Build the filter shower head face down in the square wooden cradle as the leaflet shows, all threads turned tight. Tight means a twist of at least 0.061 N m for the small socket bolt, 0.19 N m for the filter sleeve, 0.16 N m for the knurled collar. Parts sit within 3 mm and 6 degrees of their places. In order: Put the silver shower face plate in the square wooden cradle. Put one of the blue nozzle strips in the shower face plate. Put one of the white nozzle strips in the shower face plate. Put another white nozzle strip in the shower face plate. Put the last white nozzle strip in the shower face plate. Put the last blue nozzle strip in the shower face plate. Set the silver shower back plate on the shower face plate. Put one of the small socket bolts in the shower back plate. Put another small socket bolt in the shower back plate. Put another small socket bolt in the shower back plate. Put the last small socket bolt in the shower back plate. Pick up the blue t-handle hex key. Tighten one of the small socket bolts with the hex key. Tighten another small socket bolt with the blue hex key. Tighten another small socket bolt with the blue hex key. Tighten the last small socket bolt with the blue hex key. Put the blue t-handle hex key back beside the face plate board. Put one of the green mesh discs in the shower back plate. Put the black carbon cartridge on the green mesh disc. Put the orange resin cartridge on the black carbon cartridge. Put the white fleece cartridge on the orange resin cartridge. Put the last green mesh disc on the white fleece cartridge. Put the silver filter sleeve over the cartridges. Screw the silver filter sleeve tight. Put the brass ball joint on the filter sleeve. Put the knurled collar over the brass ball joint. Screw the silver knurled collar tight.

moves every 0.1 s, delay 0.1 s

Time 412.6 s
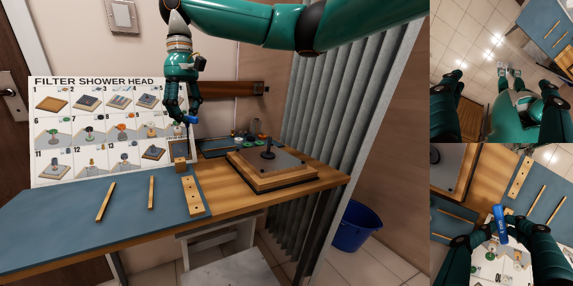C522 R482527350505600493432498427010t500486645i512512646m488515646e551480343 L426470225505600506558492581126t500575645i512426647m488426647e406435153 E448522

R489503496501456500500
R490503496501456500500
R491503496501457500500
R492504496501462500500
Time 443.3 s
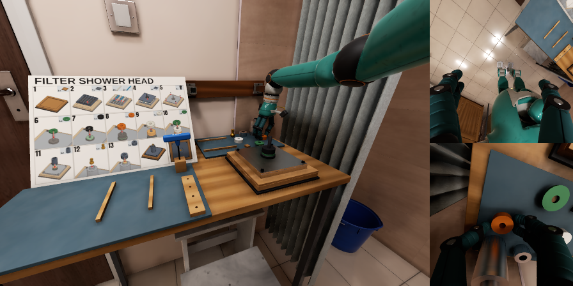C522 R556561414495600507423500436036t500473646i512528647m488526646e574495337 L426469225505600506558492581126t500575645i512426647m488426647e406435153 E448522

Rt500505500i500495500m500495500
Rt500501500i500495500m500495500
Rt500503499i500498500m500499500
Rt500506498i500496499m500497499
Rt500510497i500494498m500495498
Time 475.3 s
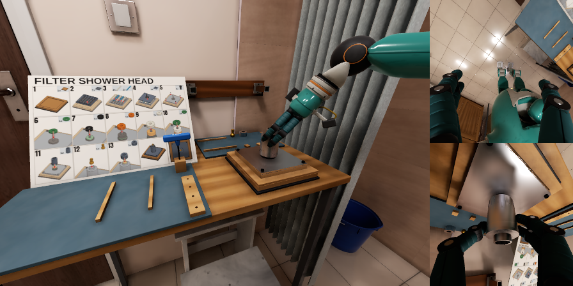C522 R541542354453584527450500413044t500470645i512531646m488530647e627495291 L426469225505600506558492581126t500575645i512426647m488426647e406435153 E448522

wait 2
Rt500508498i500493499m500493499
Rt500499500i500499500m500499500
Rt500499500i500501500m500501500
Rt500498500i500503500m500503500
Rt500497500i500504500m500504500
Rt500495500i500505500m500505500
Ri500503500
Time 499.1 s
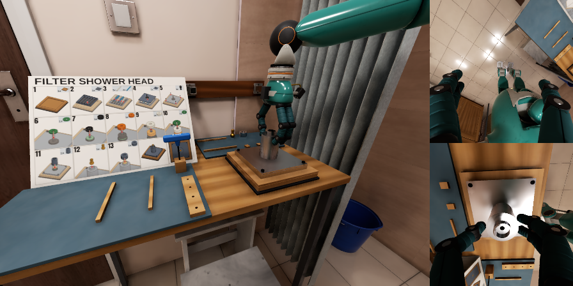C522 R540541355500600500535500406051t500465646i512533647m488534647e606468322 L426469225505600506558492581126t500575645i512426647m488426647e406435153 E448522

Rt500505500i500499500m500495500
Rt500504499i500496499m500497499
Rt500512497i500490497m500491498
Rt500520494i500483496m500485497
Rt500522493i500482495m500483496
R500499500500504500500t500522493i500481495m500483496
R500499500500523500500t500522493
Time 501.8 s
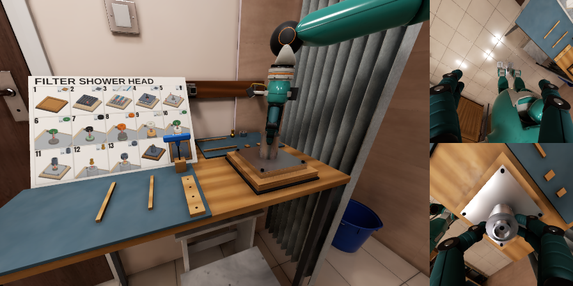C522 R540541354499600499546501589043t500469645i512530646m488530646e606466322 L426469225505600506558492581126t500575645i512426647m488426647e406435153 E448522

R500500501499554499500
R500500501499543499500
R501500501500531500500
R501500501500526500500
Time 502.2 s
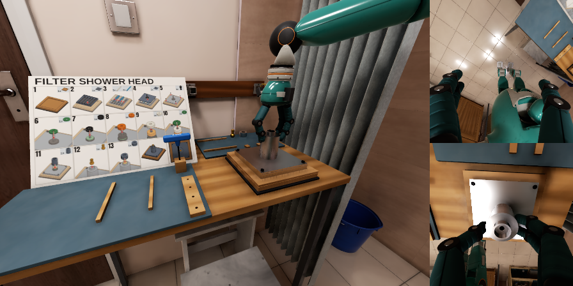C522 R540541354500600500592500539043t500470645i512530646m488530646e605465322 L426469225505600506558492581126t500575645i512426647m488426647e406435153 E448522

R501500501500523500500
R500500501500515500500
Ri500484496m500483496
hold
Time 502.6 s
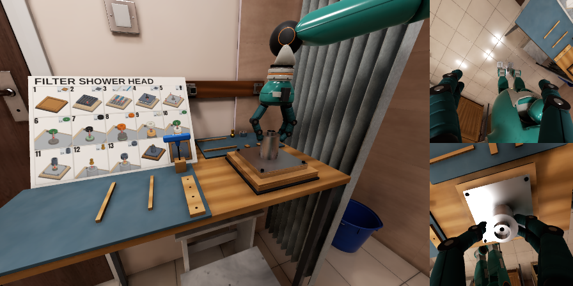C522 R540541354500600501599500515043t500470645i512529646m488530646e605465322 L426469225505600506558492581126t500575645i512426647m488426647e406435153 E448522

hold
Rt500512497i500492498m500491498
Rt500499500i500499500m500499500
Rt500498500i500501500m500501500
Rt500498500i500503500m500502500
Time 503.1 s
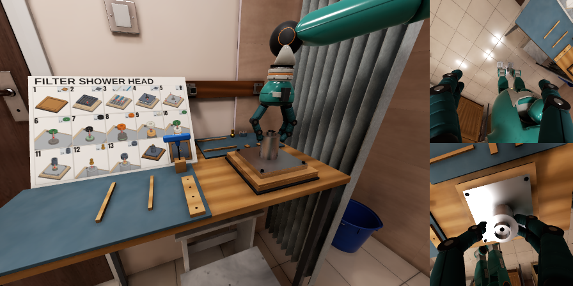C522 R540541354500600501599500515044t500469645i512530647m488531647e605465322 L426469225505600506558492581126t500575645i512426647m488426647e406435153 E448522

Rt500497500i500504500m500503500
Rt500497500i500504500m500504500
Ri500503500m500502500
hold
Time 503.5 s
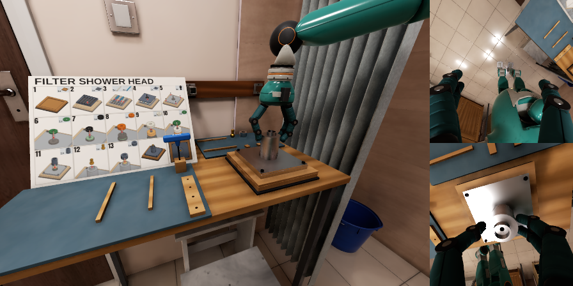C522 R540541354500600500599500514052t500465645i512534647m488535647e605465322 L426469225505600506558492581126t500575645i512426647m488426647e406435153 E448522

Rt500499500
Ri500501500
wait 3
Re504512499
Re505522499
Re505527499
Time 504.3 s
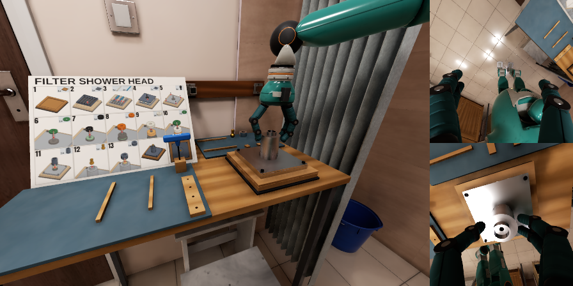C522 R540541354500600500599500513054t500464645i512535647m488535647e606467322 L426469225505600506558492581126t500575645i512426647m488426647e406435153 E448522

Re504529499
Re502529500
Re499531499
Re499531498
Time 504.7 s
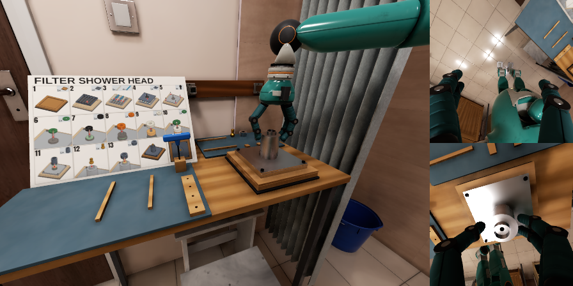C522 R540540354500600500599500513054t500464645i512535647m488535647e607478321 L426469225505600506558492581126t500575645i512426647m488426647e406434153 E448522

hold
hold
hold
hold
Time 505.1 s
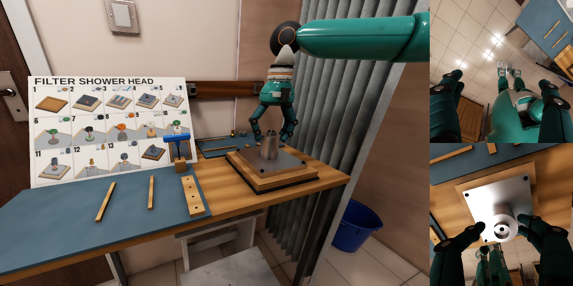C522 R540541354500600500599500513054t500464645i512535647m488535647e607487321 L426469225505600506558492581126t500575645i512426647m488426647e406435153 E448522

hold
R500490500
R500480501500497500500t500504500i500496500m500496500
R498479506500485500500t500512500i500488500m500488500
R497484512500471500500t500512500i500488500m500488500
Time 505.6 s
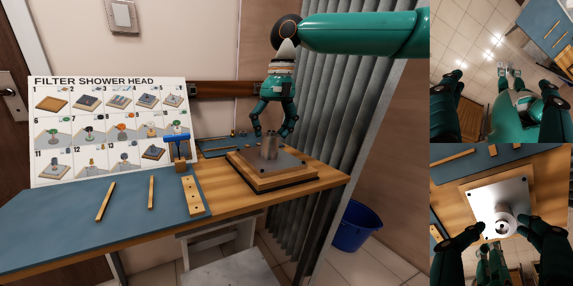C522 R540537355500600500599500515053t500464645i512535647m488535647e607485321 L426469225505600506558492581126t500575645i512426647m488426647e406435153 E448522

R495490517500460501500t500512500i500488500m500488500
R494495520501454501500t500505499i500496499m500496499
R494498521501451500500t500502500i500497500m500497500
R494498521501450500500t500505499i500496499m500496499
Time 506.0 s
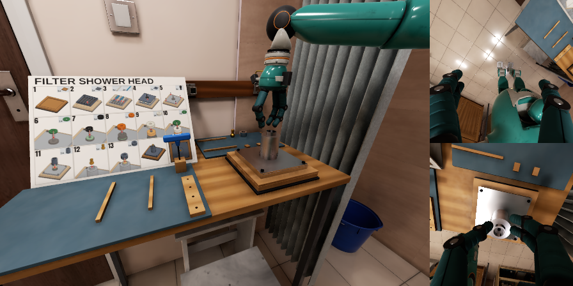C522 R538532361499600500577501564026t500478645i512522647m488522647e603481324 L426469225505600506558492581126t500575645i512426647m488426647e406435153 E448522

R494498521501450500500t500513496i500490497m500490497
R494499521502450501500t500502500i500498500m500498500
R494499521502450501500t500506498i500494499m500494499
R494499521501450500500t500494503i500504502m500504502
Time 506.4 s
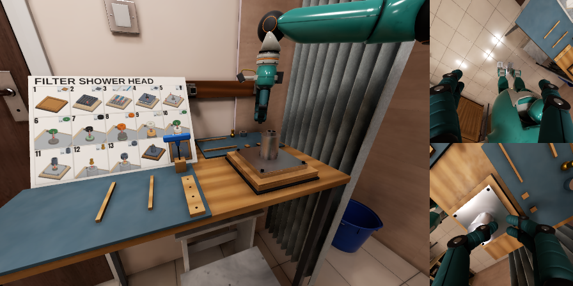C522 R536531370500600499514501599012t500486643i512515645m488515645e597477328 L426469225504600506558492581126t500575645i512426647m488426647e406435153 E448522

R494499521501450500500t500495502
R494499521501450501500
R494499520502450501500
R493500520502451500500
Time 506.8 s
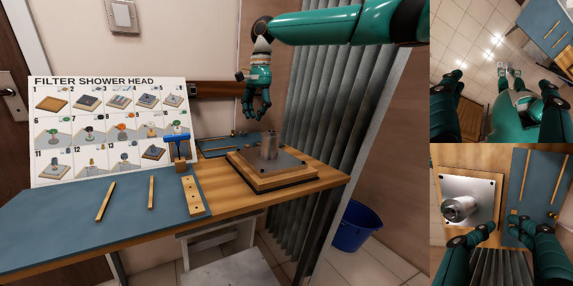C522 R534531379500600499444501583020t500481645i512518647m488518647e591478332 L426469225504600506558492581126t500575645i512426647m488426647e406435153 E448522

R493503521502457500500
R493506522503463500500
R494510523505471500500
R494512524506478500500
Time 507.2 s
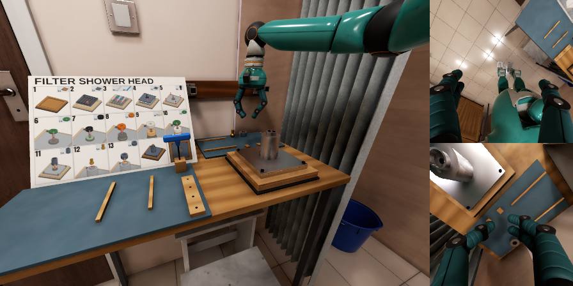C522 R531532388500600500406500533021t500480646i512519647m488519647e583482336 L426469225504600506558492581126t500575645i512426647m488426647e406435153 E448522

R493514524505481501500
R493514523505482501500
R493515523506482501500
R493514523506482500500
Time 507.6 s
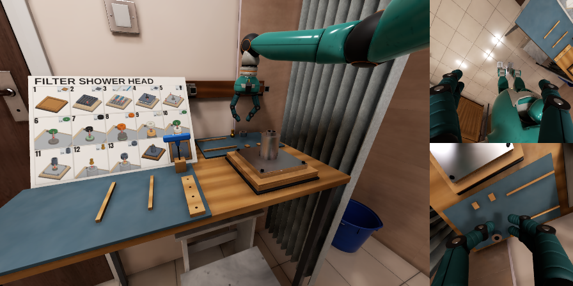C522 R528538399498600507400498503021t500480646i512519647m488519647e577486338 L426469225504600506558492581126t500575645i512426647m488426647e406435153 E448522

R493514524506482500500
R493514524506481501500
R494514524506481501500
R494513523506482501500
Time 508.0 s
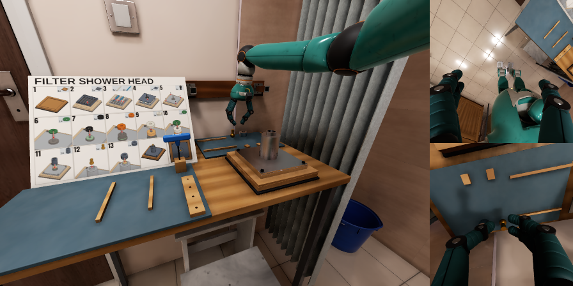C522 R525544409495599513403498475021t500480646i512519647m488519647e570490339 L426469225504600506558492581126t500575645i512426647m488426647e406435153 E448522

R494513521505484500500
R494511518504486500500
R496506511503491500500
R499502504
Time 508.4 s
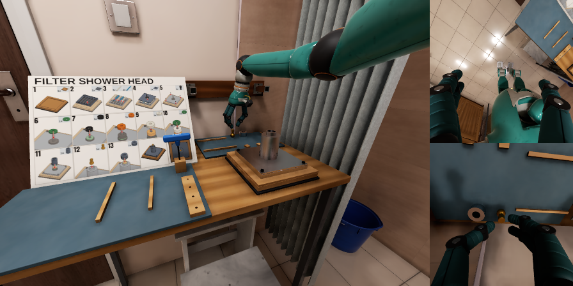C522 R523549418490598517412499452021t500480646i512519647m488519647e561492341 L426469225504600506558492581126t500575645i512426647m488426647e406435153 E448522

hold
hold
R500505501500500499500
R501509501500500497500
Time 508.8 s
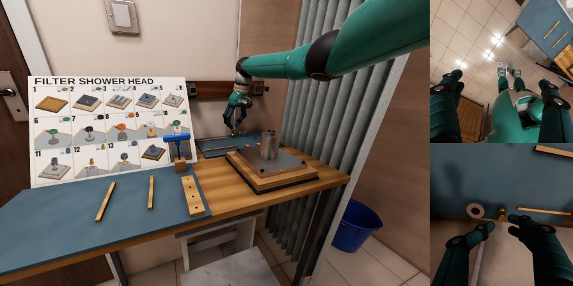C522 R523550419490598518414500450021t500480646i512519647m488519647e560492341 L426469225504600506558492581126t500575645i512426647m488426647e406435153 E448522

R501510501
R501508501
R500509500
R500509499
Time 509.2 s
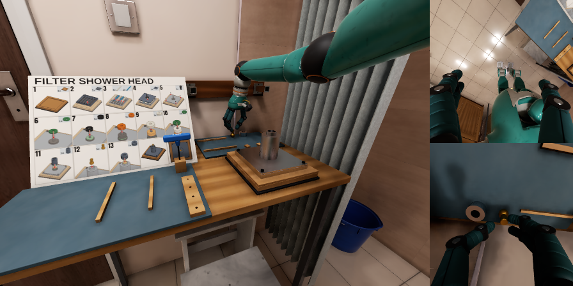C522 R523554419492598518414502450021t500480646i512519647m488519647e558493341 L426469225505600506558492581126t500575645i512426647m488426647e406435153 E448522

hold
R500501500
hold
Rt500505500i500495500m500495500
hold
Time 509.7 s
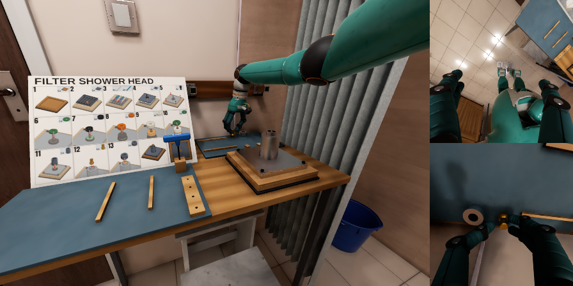C522 R523556419492598518414502450021t500480646i512519647m488519647e557495341 L426469225505600506558492581126t500575645i512426647m488426647e406435153 E448522

Rt500505500i500495500m500495500
Rt500505500i500495500m500495500
Rt500505500i500495500m500495500
Rt500505500i500494500m500495500
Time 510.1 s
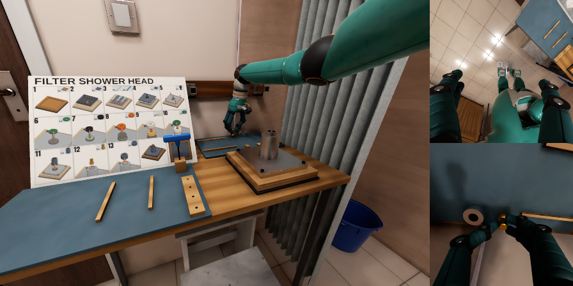C522 R523556419492598518414502450010t500486646i512514647m488514647e557494341 L426469225505600506558492581126t500575645i512426647m488426647e406435153 E448522

Rt500500499i500500499m500494500
Rt500503498i500497498m500498498
Rt500507497i500495498m500496498
Rt500506498i500496499m500499499
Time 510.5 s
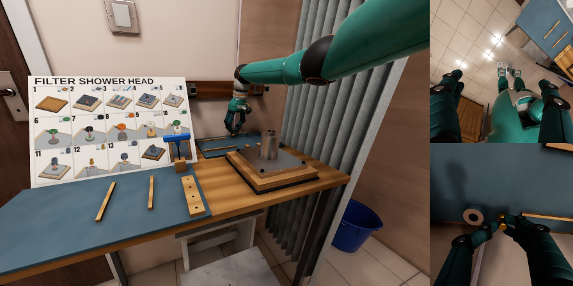C522 R523556419492598518414502450006t500487646i512512647m488510647e557494341 L426469225505600506558492581126t500575645i512426647m488426647e406435153 E448522

Rm500498499
Rt500504499
hold
hold
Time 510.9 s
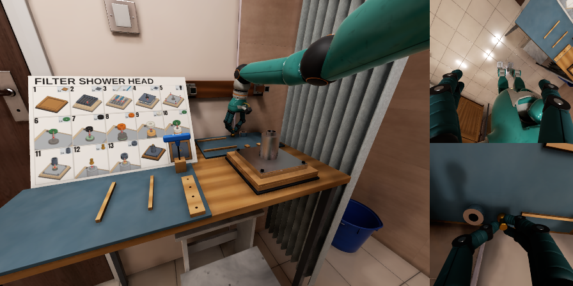C522 R523556419492598518414502450005t500489645i512512647m488511647e557494341 L426469225505600506558492581126t500575645i512426647m488426647e406435153 E448522

R500495499
R501490497
R504486490
R506486480499500501500
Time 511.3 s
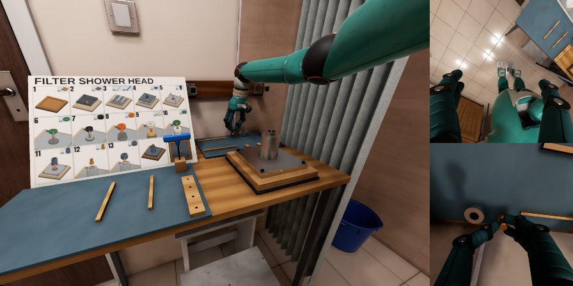C522 R523554419492598518414502450005t500489646i512512647m488511647e559494341 L426469225505600506558492581126t500575645i512426647m488426647e406435153 E448522

R510482470
R512479461499500501500m500496498
R514477456t500505498i500495498e551474486
R514476454498500501500
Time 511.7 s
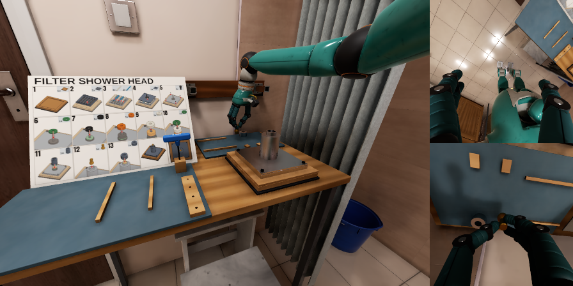C522 R526546407491598518414502450005t500489646i512512647m488511647e577490337 L426469225505600506558492581126t500575645i512426647m488426647e406435153 E448522

R512478459
R511481464498501501500e529460485
R510483467e524468485 Le499500500
R509482466498500501500e523493484 Le499500500
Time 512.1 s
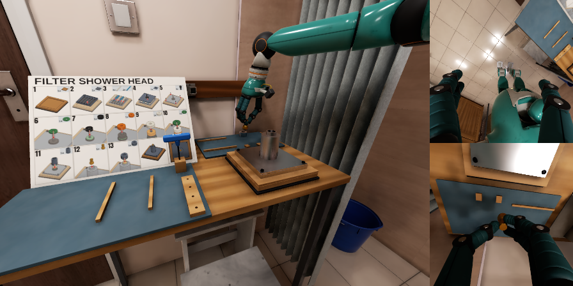C522 R532537389491598517413500450005t500489646i512511647m488510646e593475331 L426469225505600506558492581126t500575645i512426647m488426647e406435153 E448522

R510482466e525511484 Le499500500
R512482464499500501500e524517483 Le498501501
R513479459
R514479457
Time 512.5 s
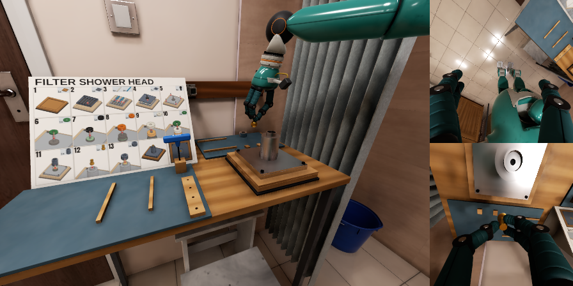C522 R535530374489598516414498450005t500489646i512511647m488510646e604476324 L426470225505600506558492581126t500575645i512426647m488426647e406435153 E448522

R513484459499500500500e519510481
R510493467
R506503479
R502509490499500501500
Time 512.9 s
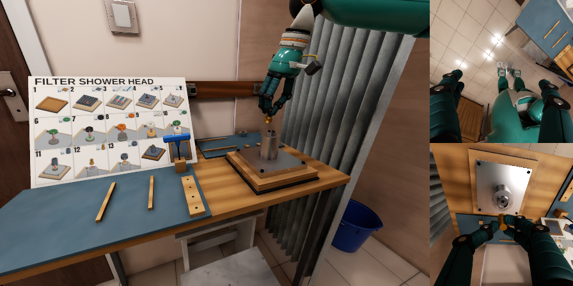C522 R540523357488598516414498450005t500489646i512511647m488510646e613482316 L426469225504600506558492581126t500575645i512426647m488426647e406435153 E448522

R500509496499500501500
R500506499
R500503500
hold
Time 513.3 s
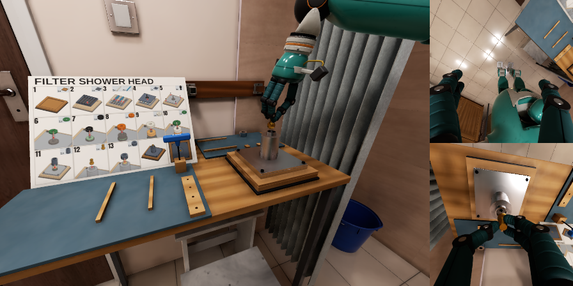C522 R541526354488598515414497450005t500489646i512511647m488510646e614484314 L426470225505600506558492581126t500575645i512426647m488426647e406435153 E448522

hold
hold
R500500500499500497500
R500501499499500494500
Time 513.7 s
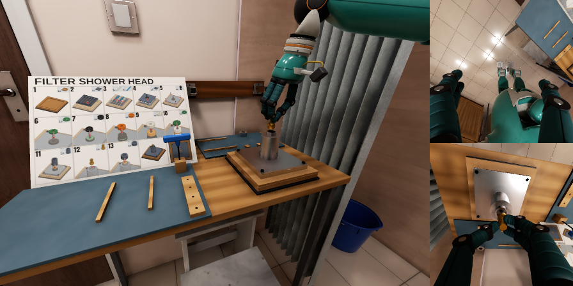C522 R541527354488598514414497450005t500489646i512511647m488510646e614484314 L426469225504600506558492581126t500575645i512426647m488426647e406435153 E448522

R500502500499500495500
R500503500
R500504500
R500504500
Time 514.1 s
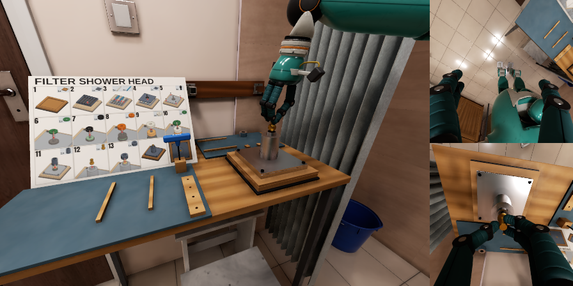C522 R541528354494599513414501450005t500489646i512511647m488510646e612481316 L426470225505600506558492581126t500575645i512426647m488426647e406435153 E448522

R500505500
R500505500
R500504500
R500504500
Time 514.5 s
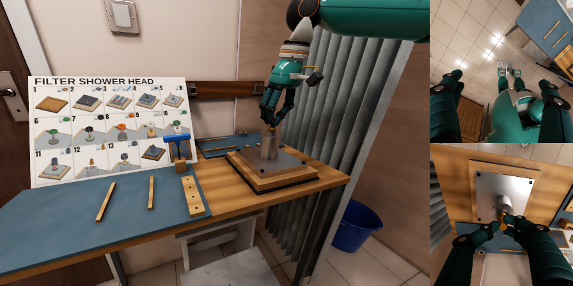C522 R541530354494599513414501450005t500489646i512511647m488510646e613481316 L426470225505600506558492581126t500575645i512426647m488426647e406435153 E448522

hold
hold
hold
Rt500503499i500498500m500499500
Rt500501500i500499500m500499500
